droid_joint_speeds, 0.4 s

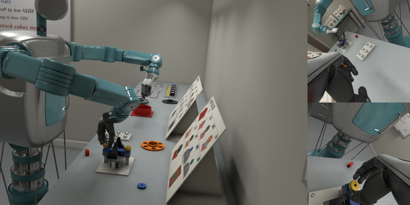R joints 100 40 -110 98 128 -67 -91, 398 -143 88, 0 0 -100, -70 71 0, 26, tips 14 26 124, 24 67 125, 6 68 125. L joints 89 65 -84 72 124 -89 -95, 469 397 145, 0 0 -100, 18 98 0, 20, tips 17 -22 106, 17 -72 107, 6 -43 74. Torso joints 282. Base. Camera 669 -1210 533, -9 97 -24, 99 11 7

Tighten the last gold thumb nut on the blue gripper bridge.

[-0.01, -0.65, 0.00, -0.36, -0.28, -1.01, -1.48, 0.71, 0.000, 0.000, 0.000, 0.000, 0.003, 0.000, 0.000, 0.000, 0.000, 0.00, 0.00, 0.00, 0.00, 0.00, 0.00, 0.00, 0.79, 0.000, 0.000, 0.000, 0.000, 0.000, 0.000, 0.000, 0.000, 0.000, 0.002, 0.000, 0.000, 0.000]
